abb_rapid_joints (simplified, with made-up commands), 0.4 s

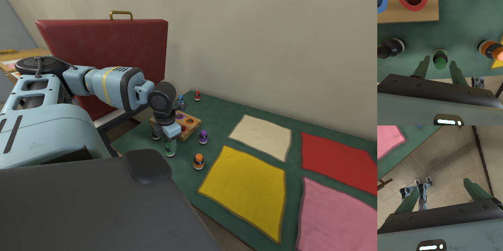R joints 125 87 -68 129 -74 109 -135, 348 -400 186, 1 0 -100, -1 -100 0, 110. L joints 29 99 -1 137 93 -81 47, 337 382 64, -1 0 -100, 1 -100 0, 50. Torso joints 338. Base. Head 52 40. Camera 189 67 448, 47 60 -64, 79 -62 0
T_ROB_R: MoveAbsJ [125.1,86.7,-68.1,128.6,-73.8,108.9,-134.8], v10, fine, tool0;
T_ROB_R: g_MoveTo 110.0;
T_ROB_L: MoveAbsJ [28.7,98.9,-0.8,136.7,93.4,-81.2,47.1], v10, fine, tool0;
T_ROB_L: g_MoveTo 49.5;
Set_torso [338.2];
Set_base [0.0,0.0,0.0];
Set_head [51.9,40.1];

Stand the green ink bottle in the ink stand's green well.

T_ROB_L: MoveAbsJ [27.7,99.0,0.3,136.6,93.6,-81.5,47.2], v20, fine, tool0;
T_ROB_L: g_MoveTo 42.3;
Set_base [-0.1,0.2,0.0];
Set_head [51.8,40.1];
